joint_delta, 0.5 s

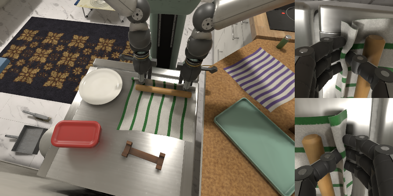R joints 125 17 -128 122 -50 16 13, 429 -79 878, -1 2 -100, -100 7 1, 0, tips 0 -10 144, 23 7 146, 0 8 147, -23 4 146. L joints 114 27 -115 119 -68 12 -4, 442 109 877, -1 0 -100, 100 -7 -1, 1, tips 0 10 144, 23 -6 146, 0 -9 147, -23 -6 146. Torso joints 653. Camera 849 3 1465, -48 -8 -88, -12 99 -2

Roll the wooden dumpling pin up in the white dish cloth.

R517503501444485553452499t500503499i500499500m500496498r500499499 L518490508443482543457499t500497499i500501500m500504498r500501500
